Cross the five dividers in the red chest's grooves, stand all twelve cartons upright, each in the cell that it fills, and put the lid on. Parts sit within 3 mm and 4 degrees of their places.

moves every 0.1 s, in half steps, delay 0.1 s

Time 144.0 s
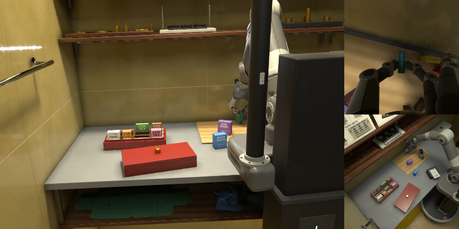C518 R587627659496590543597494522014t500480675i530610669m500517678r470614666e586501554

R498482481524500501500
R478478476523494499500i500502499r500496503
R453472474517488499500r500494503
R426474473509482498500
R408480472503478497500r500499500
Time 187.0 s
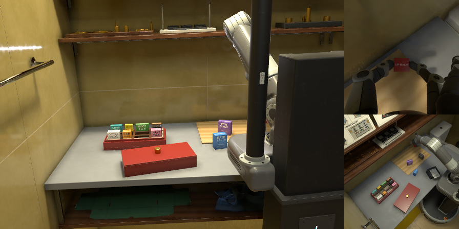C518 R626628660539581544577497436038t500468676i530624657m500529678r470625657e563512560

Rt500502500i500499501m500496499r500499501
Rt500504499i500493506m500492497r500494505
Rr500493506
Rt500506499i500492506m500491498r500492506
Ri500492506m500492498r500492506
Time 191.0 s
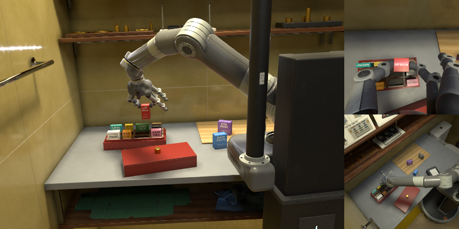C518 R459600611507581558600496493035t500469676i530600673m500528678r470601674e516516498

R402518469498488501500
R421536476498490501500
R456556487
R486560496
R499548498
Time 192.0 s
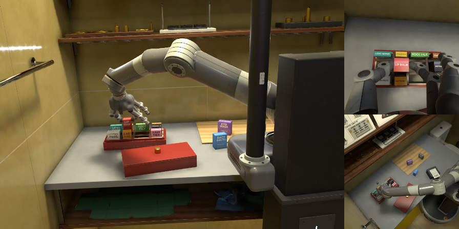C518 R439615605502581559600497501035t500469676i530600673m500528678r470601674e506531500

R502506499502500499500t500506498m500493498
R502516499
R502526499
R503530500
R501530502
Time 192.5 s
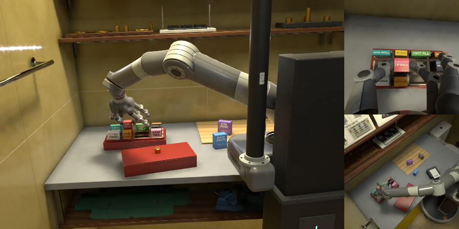C518 R439619605503581559600496500035t500470676i530600673m500528678r470601674e506533499

R500528500
R500524500
R500516500
R500506500
hold
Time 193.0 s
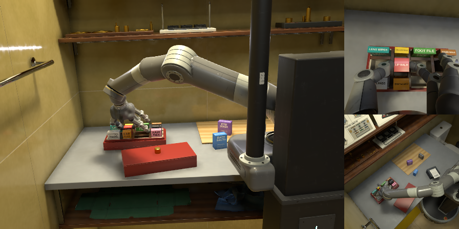C518 R439626605503581559600496501035t500470676i530600673m500528678r470601674e504536499

hold
R503500500t500502499m500496499
R503502500t500499500m500499500
Rt500499500m500502500
R499498498t500498500m500503500
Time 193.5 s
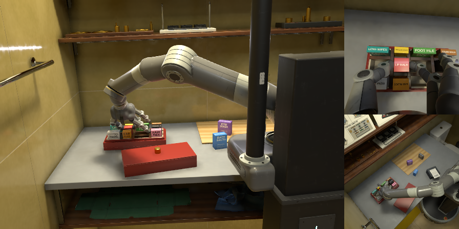C518 R439626605503581559600496501037t500469676i530600673m500529678r470601674e504536499

R500492500t500496500m500504500
R500482500
R500466500i500507496r500507496
R500456500i500515491r500515490
R501470502i500518488r500516489
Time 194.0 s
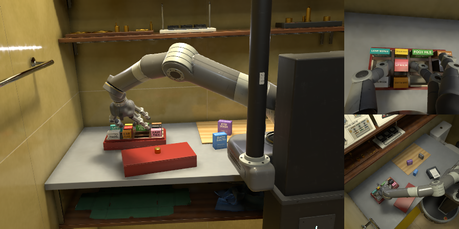C518 R439620605503581559600496501045t500465676i530603672m500533678r470604672e505534499

Ri500516489r500515489
R500500500i500511492r500511492
Ri500506496r500508494
Ri500503497
hold
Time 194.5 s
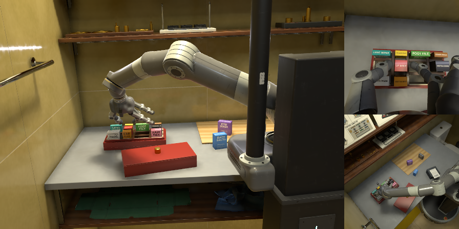C518 R439618605503581559600496501045t500464676i530624658m500533678r470624658e506533499

R500492500
R500476500i500505496
R502464499i500505496
R502466499
R500476500
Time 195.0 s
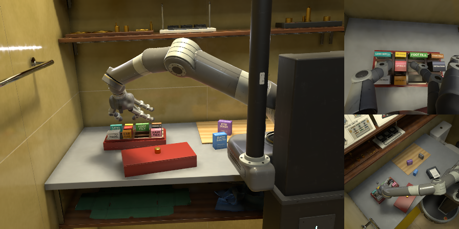C518 R439613605503581559600496501045t500464676i530623658m500533678r470624657e507531499

hold
R501498502
hold
hold
Rt500497501m500503500
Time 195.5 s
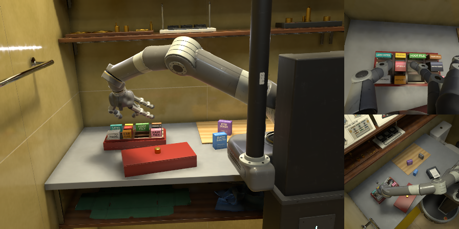C518 R439610605503581559600496501045t500464676i530624657m500533678r470624657e507529499

Rt500483505m500517504
Rt500463505m500533504
Rt500449500m500547500
Rt500457496m500542496
hold
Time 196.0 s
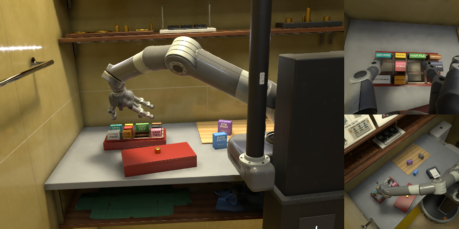C518 R439610605503581559600496501122t500426681i530624657m500572682r470624657e507529499

hold
Rt500494498
Rt500497499
R506500501500498500500t500507499m500492500
R511500501499496498500t500512500m500488500
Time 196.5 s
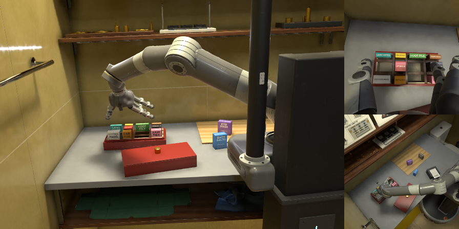C518 R439610605503581559600496501152t500408676i530624657m500590678r470624657e507529499

R523500502497494500500m500489499
R532502505497492500500t500509499m500490499
R543502506496490501500t500507499m500489499
R552502507494486499500t500507499m500488500
R559502509494484499500t500507499m500487500
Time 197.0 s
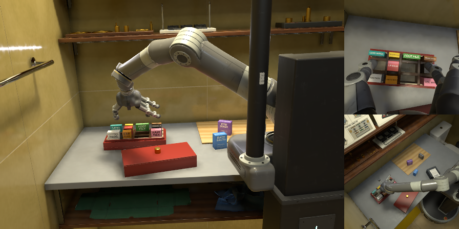C518 R447611606498582557600496509124t500423676i530624657m500571678r470624657e512523499

R562504509494484499500t500507500m500487501
R563504511494484499500t500508500m500487500
R563504511493484498500t500508500m500488500
R563504511493486498500t500509500m500488498
R562504509493486498500t500509500m500488492
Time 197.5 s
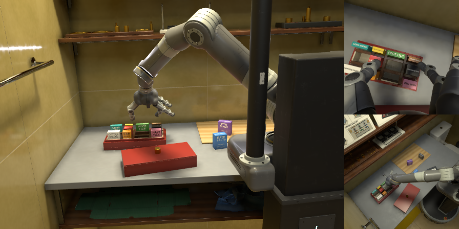C518 R464612608491585552597496525096t500433676i530624657m500552678r470624657e523509503

R562504509493484498500t500510500m500488488
R563504511493484498500t500510500m500487485
R563502511493484498500t500510500m500490489
R562504509493484498500t500510499m500497494
R562504509493484498500t500512492m500498498
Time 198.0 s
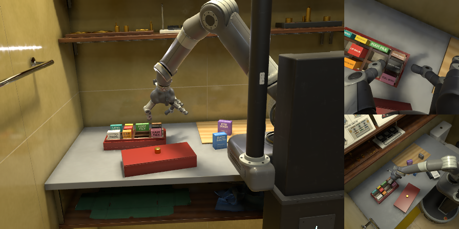C518 R481614611485588545592496539063t500446676i530624657m500532661r470624657e537499511

R561504512493484498500t500512488m500498500
R561504512493484498500t500512484m500498500
R563504511493484498500t500511489
R562504509493484498500t500505499i500499501m500493497r500499501
R562504509495484497500t500496504i500500499m500500499r500500499
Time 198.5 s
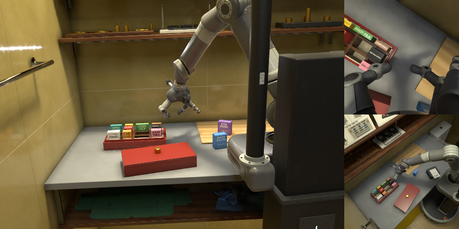C518 R498615613480591537585497553043t500465660i530624657m500531660r470624657e552493520

R563504511495484497500t500499498m500501500
R560504510495484497500t500501496
R562504509495484497500t500504496
R562504509495484497500t500500499i500504496m500498499
R562504509493484495500t500505499i500502498m500489496r500502498
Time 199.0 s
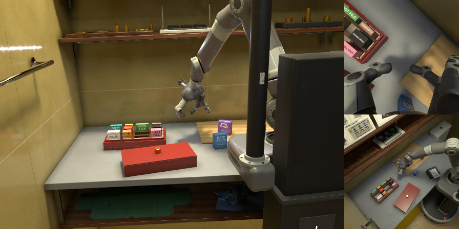C518 R515616615478593530575497566042t500465658i530620661m500530660r470619662e564490526

R561506512493484495500t500502499i500503497m500500501r500503497
R560506510495484497500i500503497r500503497
R562504509495484497500i500503497m500506502r500507494
R562504509496484495500i500503497
R561504512496484495500
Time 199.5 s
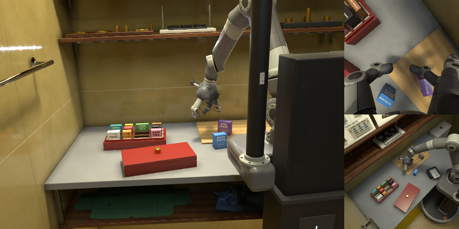C518 R532618618478595522564497577039t500468658i530617664m500530660r470620662e573489531

R560506510495484494500i500505496
R560504510495486494500i500506495r500501499
R560504510496486495500
R559504509496484495500i500505496
R554504510496486495500i500505496r500501499
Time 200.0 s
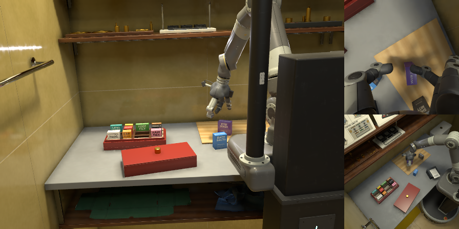C518 R548619620479597515551498586040t500468657i530619662m500530660r470624658e579490534

R546504509496488495500i500505496
R538504505497490497500i500503497r500502498
R532504505499492496500
R524502504500494497500
R517500505499496498500
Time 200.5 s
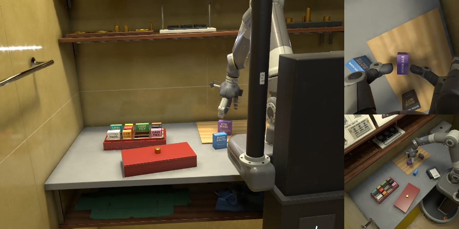C518 R559620622481598511542498591040t500467657i530624658m500530660r470623659e582491538

R510500502499498498500
hold
hold
hold
R502500499r500503497
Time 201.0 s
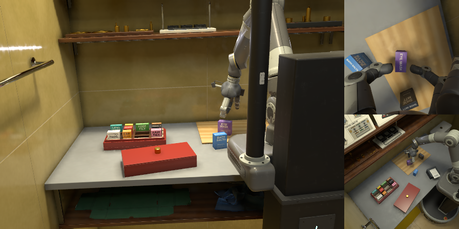C518 R561620622482598510541498591040t500467657i530624657m500530660r470623659e583491538

R502506499
R502516499500498500500
R500526500
R500532500
R500530500
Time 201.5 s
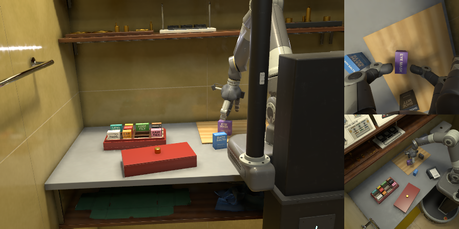C518 R561624622482598510540498592040t500467657i530624657m500530660r470622659e583492540

R500522500
R502514499t500505500m500495500r500502498
hold
Rm500495500
R500500500t500503500m500495500
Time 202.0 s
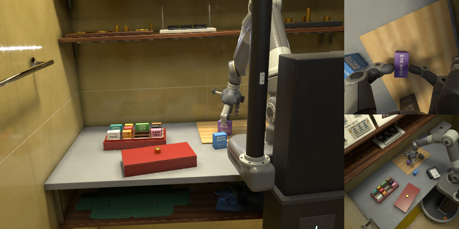C518 R561629622482598510540498592032t500471657i530624657m500526660r470622660e582494543

Rm500495500
Rt500503500m500495500
Rt500499500m500498499
Rt500502498i500496503m500495497r500501499
Rt500504497i500493506m500492495r500496503
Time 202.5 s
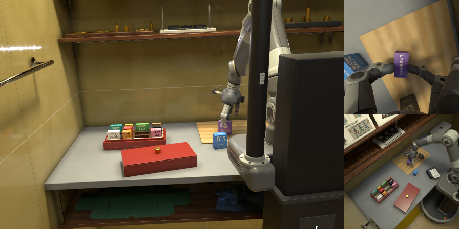C518 R561629622482598510540498592028t500472658i530624657m500523660r470621660e582494543

Rt500505497i500492506m500492496r500493506
R500496500t500507497i500492506m500490496r500492506
R500482500i500492506r500494504
R496466498i500492505
R474452490508496501500i500492505r500494504
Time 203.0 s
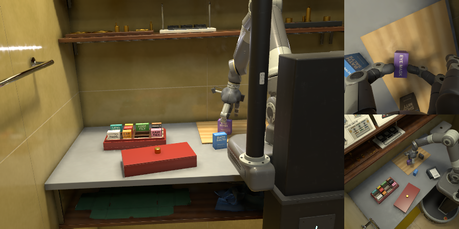C518 R561626622482598510540498592028t500472658i530613666m500523660r470610668e583493542

R449446482516492500500i500492505r500493504
R423452472520490499500i500492505
R405462469520490499500i500492505
R396468471517488499500i500491504r500496502
R394470475514486499500i500493503r500496502
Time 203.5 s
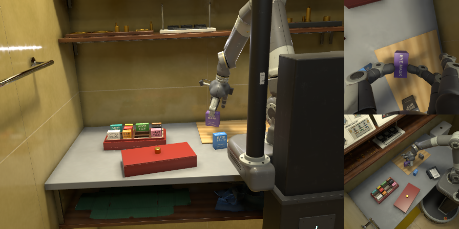C518 R543614616481595523533484593028t500472658i530601673m500523660r470603673e580487528

R394470481507486499500
R395470485502488499500i500498501r500496502
R395470485499488498500
R394470484499486498500
R394470484500486497500
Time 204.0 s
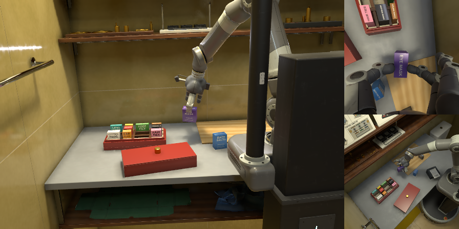C518 R513606612479595525521479596028t500472658i530595676m500523660r470598675e573486524

R395472485500488497500
R392478485499488498500
R392486485499488498500
R392494485502486499500
R389498484502486499500
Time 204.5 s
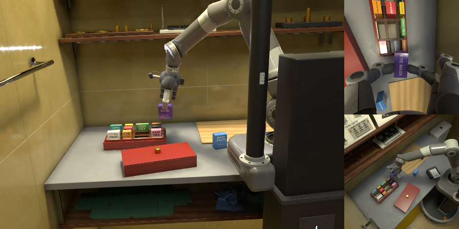C518 R484600608479595522508479597028t500472658i530595676m500523660r470597676e561491527

R391504483499488498500
R398514485499488498500
R422530494492490499500
R451542504484494500500
R480544516478498502500
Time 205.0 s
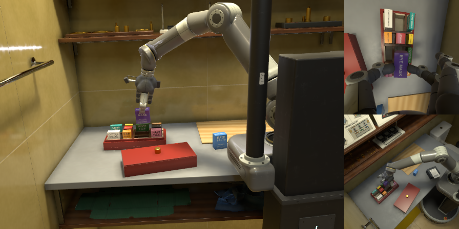C518 R458604604480597515497484599028t500472658i530594676m500523660r470597676e545502534

R495542519476498502500
R503538516480500501500
R502534509488500502500
R501518502
R503504500
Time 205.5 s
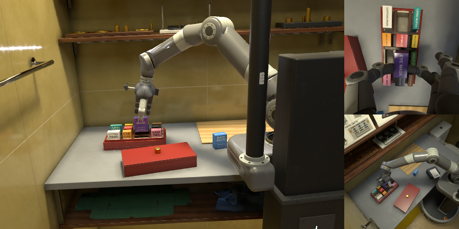C518 R456615607479598499496500600028t500472658i530594676m500523660r470597676e540513546

hold
hold
R499506498502500499500
R499514498506500498500
R500522497
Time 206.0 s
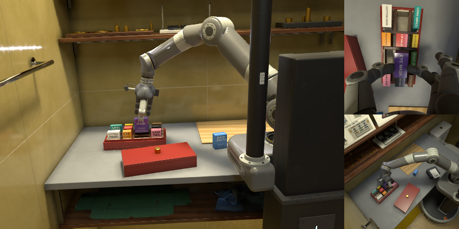C518 R456616607480598500497499600028t500472658i530594676m500523660r470597676e540514547

R502526499
R501532502
R501532502
R500526500
R500516500
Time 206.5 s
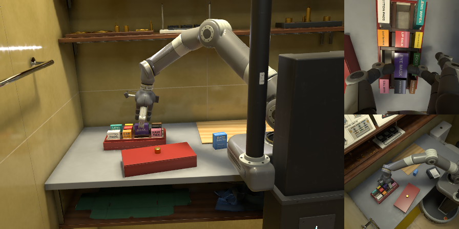C518 R456624607480598502497498600028t500472658i530594676m500523660r470597676e539516547

R500508500
hold
hold
Rt500505498m500493497r500499500
R500502500t500502499m500497499
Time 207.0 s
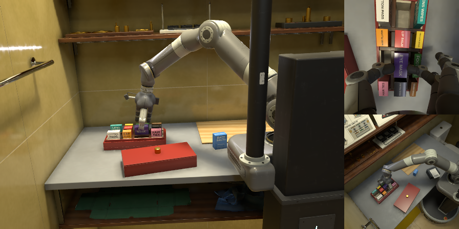C518 R456626607480598502497497600028t500472658i530594676m500523660r470597676e538516548

Rt500499500m500501500r500501500
Rt500498500m500502500r500501500
Rt500496500m500504500
Ri500507497m500505500r500506497
Rt500498500i500516491r500515491
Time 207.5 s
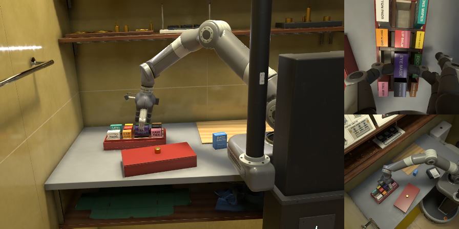C518 R456626607480598502497497600032t500470658i530595676m500525660r470598676e538517548

R503496500t500498500i500517491m500504500r500520487
R506482501i500516490m500503500r500518487
R516468497499498498500i500514490r500513490
R548470489499496498500i500512491r500508493
R582482480500494500500i500509493r500505496
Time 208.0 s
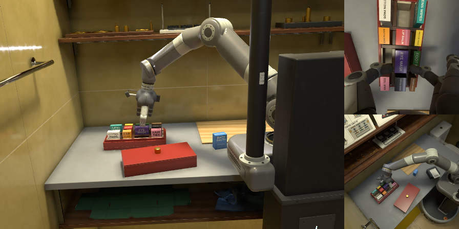C518 R459622607480598501495498600039t500468657i530617663m500530660r470621660e540515547

R601492475500494500500
R605498474498494501500
R605502477498494501500
R606502478499494498500
R606500475499494498500
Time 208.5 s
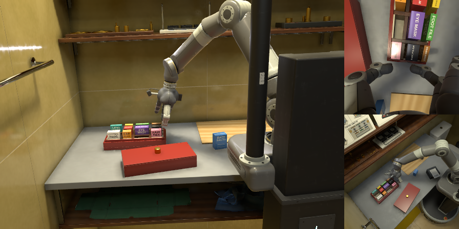C518 R486621600479598501490497599040t500467658i530624657m500530660r470624657e557500541

R605500474499492498500
R606502475497492500500
R605502477497494500500
R605502477499494498500
R606500475499494498500
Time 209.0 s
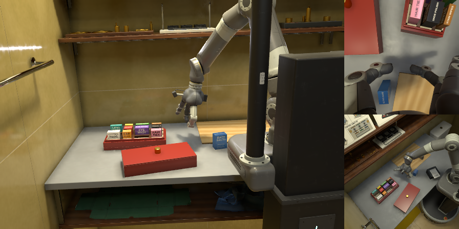C518 R515621593479598499483497599040t500467658i530624657m500530660r470624657e573490533

R606500475499494498500
R603502478499494498500
R592502479499494498500
R577502484499496498500
R557500487499496498500
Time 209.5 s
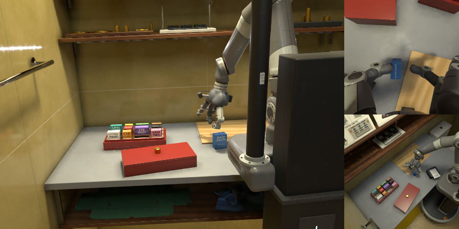C518 R542621586479598498478497597040t500467658i530624657m500530660r470624657e584485523

R536500491
R517500496
hold
hold
hold
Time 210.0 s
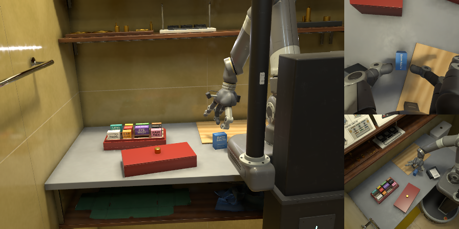C518 R549621584479598497476498597040t500467658i530624657m500530660r470624657e586484520

R498512501
R498526501498500501500
R498534501
R500536500
R500528500
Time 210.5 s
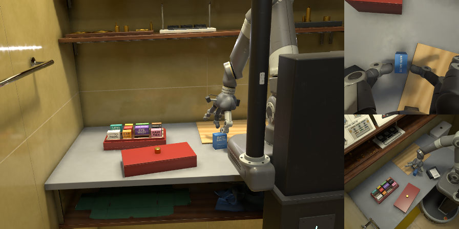C518 R549627585479598496476499597040t500467658i530624657m500530660r470624657e586485525

R500520500t500505500m500496500
R500510500t500506500m500495500
R502504499m500495500
Rm500495500
R500500500t500502500m500495500
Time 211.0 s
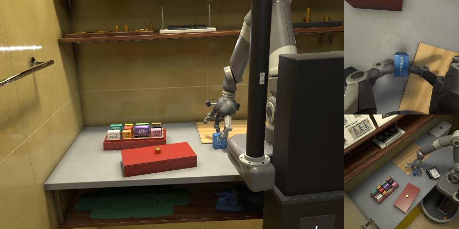C518 R549631585479598496476499597030t500472658i530624657m500526660r470624657e585487529

Rt500502500m500495500
Rt500499499m500498499
Rt500502498i500498502m500495497r500498502
Rt500504497i500493506m500491495r500493506
Rt500505498i500491508r500492507
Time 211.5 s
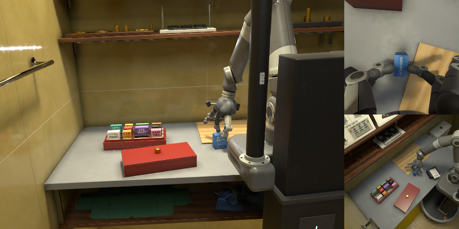C518 R549631585479598496476498597028t500472658i530624658m500523660r470624658e585487529

Rt500507498i500491507m500490496r500492507
R500490500i500491507r500492506
R500476500i500493505r500492506
R487458500503502500500t500507497r500493505
R463444499510502500500
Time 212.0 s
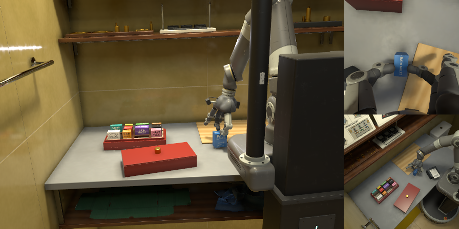C518 R549627585479598497477498597027t500472658i530609669m500523660r470611668e586486527

R438442499516502500500i500499501
R415450500518504500500i500498501
R402456503518506500500
R397460504517504502500i500499500
R397464507513504503500
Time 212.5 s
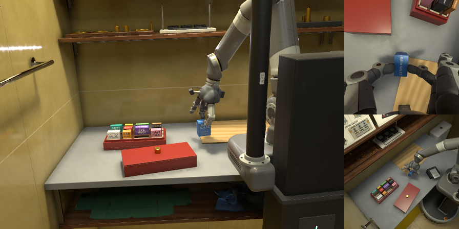C518 R528614586479597512480484597027t500472658i530603673m500523660r470608670e583482514

R396464512508504504500
R396464515504504502500
R399464515501504502500
R397464517501504502500
R397466517501504502500
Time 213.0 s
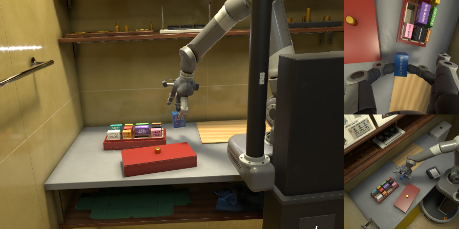C518 R499604590479596518484478596027t500472658i530601674m500523660r470608670e575484518

R396476515500504503500
R395488516500504503500
R393498518501504502500
R391500519503504503500
R393500518501506504500
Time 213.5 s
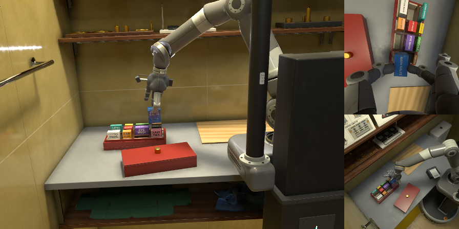C518 R470600594479596519488479597027t500472658i530601674m500523660r470608670e560492528

R393500518
R392500516501504502500
R390500517501504502500
R393504518503504503500
R396510518501504504500
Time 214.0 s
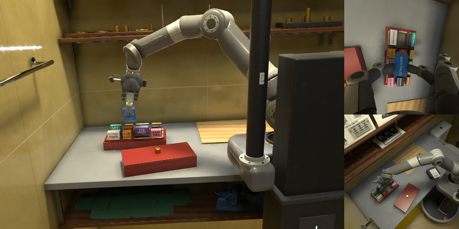C518 R440600600479596519493479597027t500472658i530601674m500523660r470608670e539507536

R413518517497504503500
R441532520490502503500
R466542522483502501500
R488540523477502501500
R497538518478500502500
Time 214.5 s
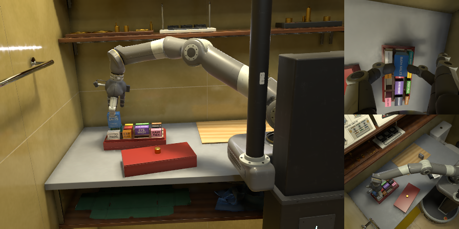C518 R423608604480597510496489599027t500472658i530601675m500523660r470608670e522532544

R502534512484500503500
R501526504491500502500
R500512503
hold
hold
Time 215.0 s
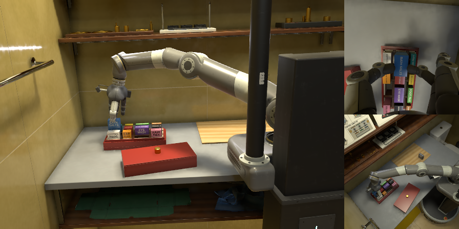C518 R423615606479598500496499600027t500472658i530601675m500523660r470608670e519546550

hold
R502508499499500498500
R502516499
R500524500500500497500
R500526500
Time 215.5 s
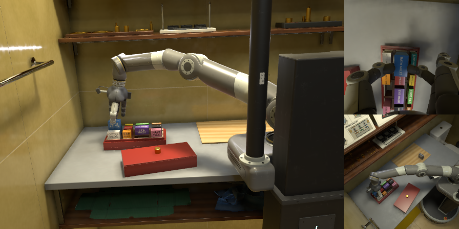C518 R423618606480598500496499600027t500472658i530601675m500523660r470608670e519547551

R500528500
R503526500
R502520499
R500514500
hold
